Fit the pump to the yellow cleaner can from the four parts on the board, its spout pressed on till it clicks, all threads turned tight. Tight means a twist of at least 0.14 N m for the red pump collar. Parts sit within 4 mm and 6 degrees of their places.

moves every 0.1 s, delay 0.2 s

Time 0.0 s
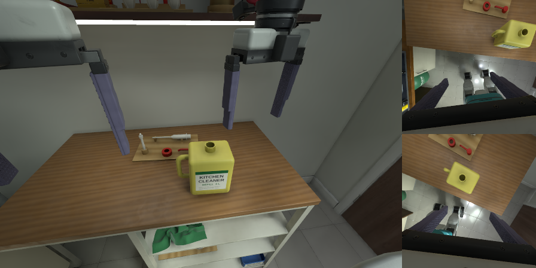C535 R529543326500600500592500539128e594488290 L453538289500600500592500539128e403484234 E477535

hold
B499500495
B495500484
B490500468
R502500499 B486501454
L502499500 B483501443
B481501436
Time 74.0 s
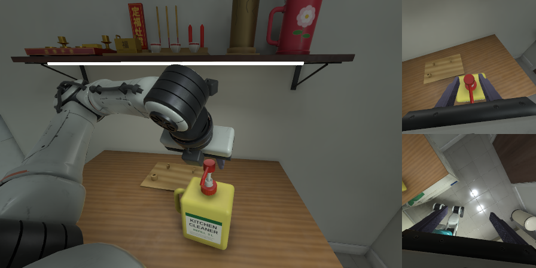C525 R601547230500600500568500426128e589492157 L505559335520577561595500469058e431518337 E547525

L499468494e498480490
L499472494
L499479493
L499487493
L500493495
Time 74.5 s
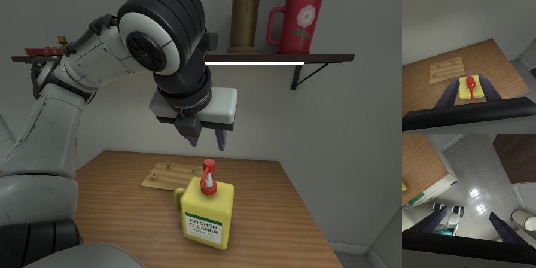C525 R601546230500600500568500426128e589492157 L504542331520577560595500469058e430507332 E547525

L500497497
hold
hold
hold
hold
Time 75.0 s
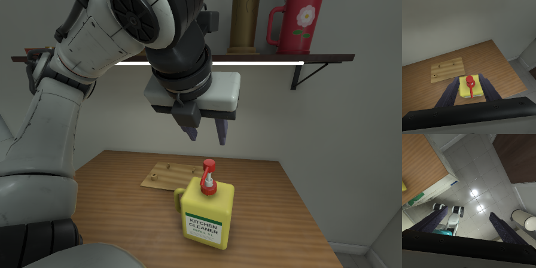C525 R601546230500600500568500426128e589492157 L503538329520577561595500469058e431504330 E547525

hold
hold
hold
hold
hold
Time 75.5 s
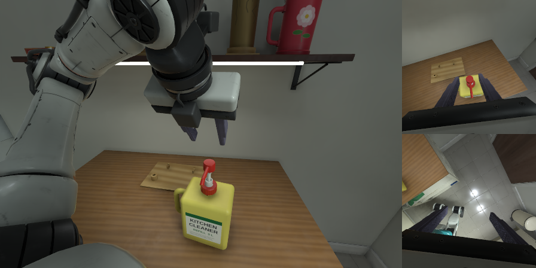C525 R601546230500600500568500426128e589492157 L503538329520577561595500469058e431504330 E547525

hold
hold
hold
hold
hold
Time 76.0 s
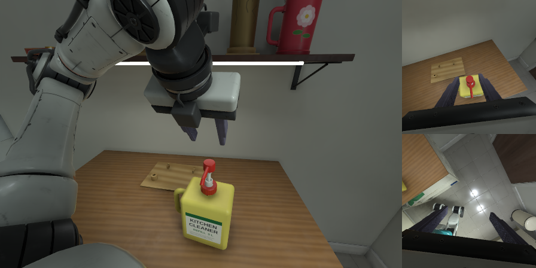C525 R601546230500600500568500426128e589492157 L503538329520577561595500469058e431504330 E547525

done
